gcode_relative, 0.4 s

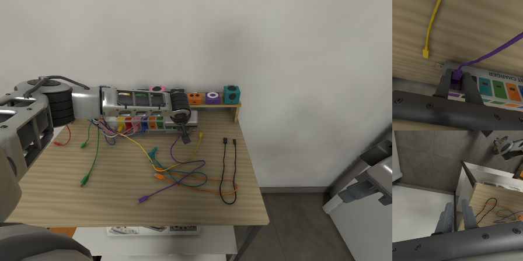R 392 -167 194, 11 14 -98, -78 63 0, 19. L 568 303 48, 46 23 -86, -43 90 0, 25. Base. Head 25 42. Camera 116 35 504, 67 31 -67, 42 -91 0

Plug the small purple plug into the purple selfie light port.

T2 G91 G1 X-16.1 Y-9.5 Z36.3 A0.0 B-0.1 C-7.1 S23.9
